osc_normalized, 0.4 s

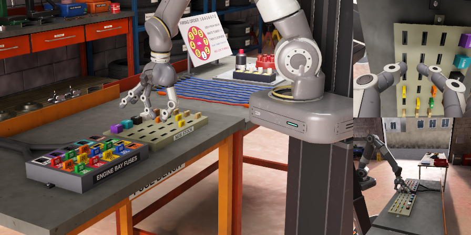R 242 -411 71, 3 -6 -100, 37 -93 7, 17, tips 0 -21 176, 30 124 157, 0 19 178, -30 124 157. Base. Camera 1146 989 563, -55 -78 -29, -82 58 -2

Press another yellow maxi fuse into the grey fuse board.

[-0.524, -0.147, -0.039, 0.010, 0.003, 0.003, 0.77, 0.000, 0.000, 0.000, 0.000, 0.000, 0.000, 0.000, 0.000, 0.000, 0.000, 0.000, 0.000, 0.000, 0.000, 0.000]
